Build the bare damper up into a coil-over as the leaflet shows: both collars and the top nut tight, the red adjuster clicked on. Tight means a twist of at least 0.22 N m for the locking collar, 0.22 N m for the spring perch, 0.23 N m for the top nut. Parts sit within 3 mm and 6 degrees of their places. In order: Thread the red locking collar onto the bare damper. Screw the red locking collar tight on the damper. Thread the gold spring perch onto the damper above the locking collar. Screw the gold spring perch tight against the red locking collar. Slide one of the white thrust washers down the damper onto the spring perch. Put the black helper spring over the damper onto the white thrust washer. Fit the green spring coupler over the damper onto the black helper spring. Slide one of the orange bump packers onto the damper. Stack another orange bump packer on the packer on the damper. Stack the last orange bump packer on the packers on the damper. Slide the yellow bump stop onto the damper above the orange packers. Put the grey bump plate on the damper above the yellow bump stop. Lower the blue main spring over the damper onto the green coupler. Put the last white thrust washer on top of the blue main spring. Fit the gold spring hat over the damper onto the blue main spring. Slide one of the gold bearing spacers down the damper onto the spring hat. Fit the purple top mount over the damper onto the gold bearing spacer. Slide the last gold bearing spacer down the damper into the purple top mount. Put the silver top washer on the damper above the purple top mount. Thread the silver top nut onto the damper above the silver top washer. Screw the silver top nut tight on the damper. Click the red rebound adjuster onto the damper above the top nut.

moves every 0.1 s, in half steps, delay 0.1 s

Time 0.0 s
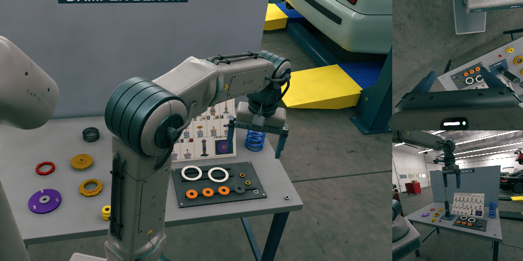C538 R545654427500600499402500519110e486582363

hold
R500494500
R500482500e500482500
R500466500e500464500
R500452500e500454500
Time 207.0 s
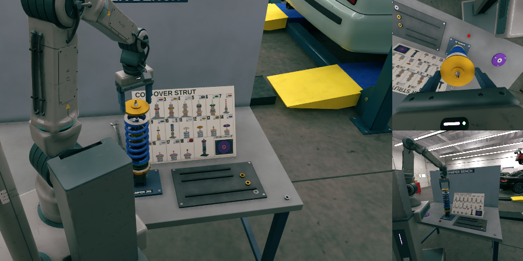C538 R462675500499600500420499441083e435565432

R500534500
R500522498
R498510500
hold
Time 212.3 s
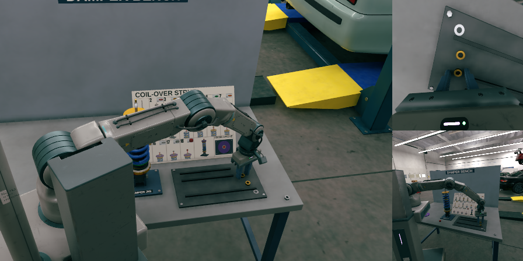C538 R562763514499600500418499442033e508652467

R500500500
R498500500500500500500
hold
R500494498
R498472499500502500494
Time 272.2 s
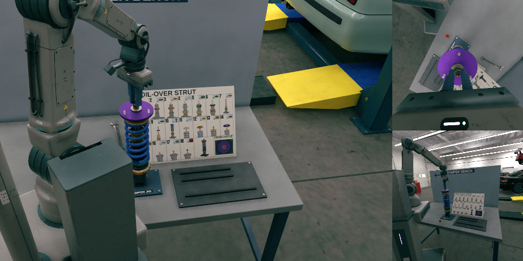C538 R462671499499600499438500579016e432565431

R502500501500616500500
R502500501500616500500
R502500501500616500500
R502500501500614500500
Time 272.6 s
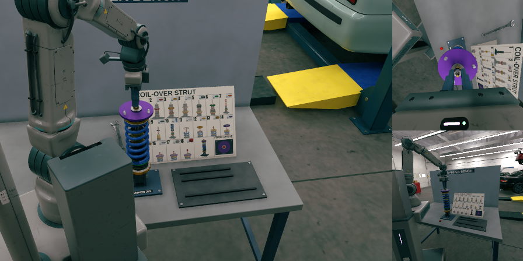C538 R462671500499600499516501599016e432565432

R502500501500614498500
R502500500500614498500
R502500500502608500500
R502500500502600500500
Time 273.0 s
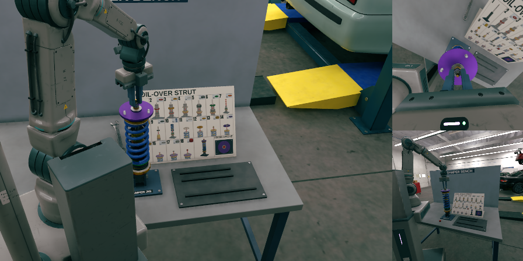C538 R462671500500600499584501555016e432565432

R502500500500586500500
R500500500500570498500
R500500500500550498500
R500500500500534500500
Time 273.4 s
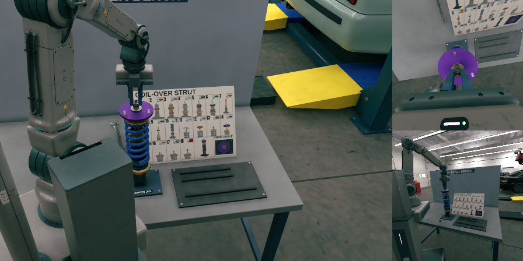C538 R462671500500600499600500501016e432565432

R500500500500518500500
hold
hold
R500500500500500500511
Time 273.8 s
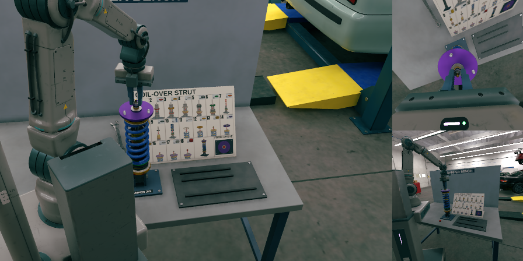C538 R462671500500600499599500489016e432565432

hold
hold
hold
R500500500500496500500
R500500500500484500500
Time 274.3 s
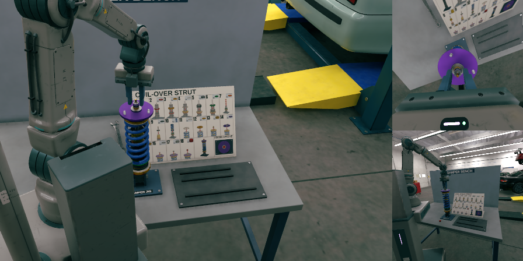C538 R462671500500600499599500489027e432565432

R500500500500466500500
R500500500500446500500
R500500500500430500500
R500500500500414500500
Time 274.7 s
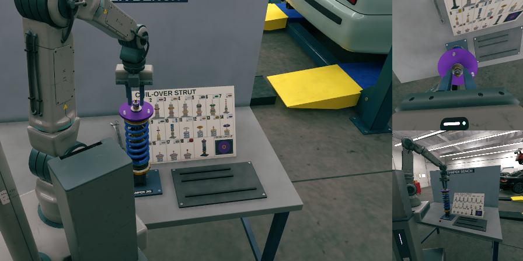C538 R462671500500600499598500519027e432565432

R500500500500400500500
R500500500500392500500
R500500500500388500500
R500500500500386500500
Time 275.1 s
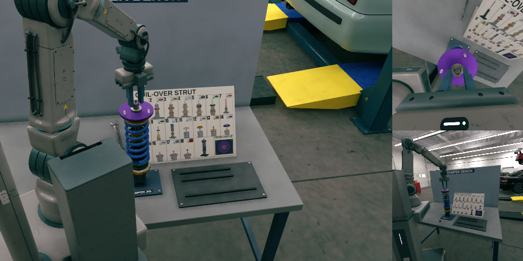C538 R462671500500600499569501573027e432565432

R500498500500384500500
R500498500500384500500
R500500500500384500500
R500500500500386500500
